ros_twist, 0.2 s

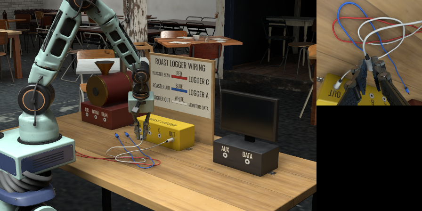R 435 -82 108, 23 25 -94, -72 69 1, 13. Base. Camera -808 -1355 680, 70 67 -25, 69 -73 -1

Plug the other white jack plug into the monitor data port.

twist: {linear: {x: 0.028, y: -0.268, z: -0.017}, angular: {x: -0.01, y: 0.00, z: -0.59}}
gripper: {position: 0.000}
cmd_vel: {linear: {x: 0.000, y: 0.000}, angular: {z: 0.00}}
